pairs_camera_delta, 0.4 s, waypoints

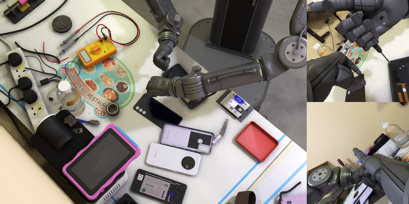R 61 -100 1396, 49 75 -44, -87 40 -29, 0, tips 58 78 67, 20 36 49, 5 35 43, -11 34 38, -24 31 41. L 8 -39 1473, -16 32 93, 93 38 4, 6, tips 12 -26 105, 13 -52 106, 5 -37 62, -9 -33 55, -18 -33 50. Base. Camera 1380, -3 -39 -92

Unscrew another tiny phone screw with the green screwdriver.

R: position x=+15 y=-16 z=+9 rotation rx=-1.2 ry=-9.4 rz=-22.7 thumb thumb_x=-4 thumb_y=+3 thumb_z=+0 index index_x=+0 index_y=+2 index_z=-3 middle middle_x=+0 middle_y=+3 middle_z=+1 ring ring_x=+0 ring_y=+2 ring_z=-1 little little_x=+0 little_y=+1 little_z=-1 | L: position x=+0 y=+0 z=+0 grip=-1 thumb thumb_x=+0 thumb_y=+0 thumb_z=+0 index index_x=+0 index_y=-1 index_z=+0 middle middle_x=+0 middle_y=+0 middle_z=-1 ring ring_x=+0 ring_y=+0 ring_z=+0 little little_x=+0 little_y=+0 little_z=+0 | base forward=+0 left=+0 turn_left=+0.0
